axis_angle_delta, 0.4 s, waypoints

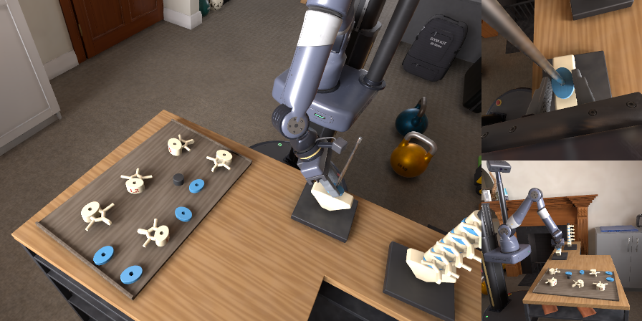R 397 245 97, -22 65 -73, 95 32 0, 33. Base. Camera 988 310 716, -59 -35 -73, -59 80 9

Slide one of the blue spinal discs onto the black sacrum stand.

position: 0.0 0.0 -0.5; rotation: -0.62 -0.77 -0.18 0.1; gripper: 0.0
base: 0.0 0.0 0.0
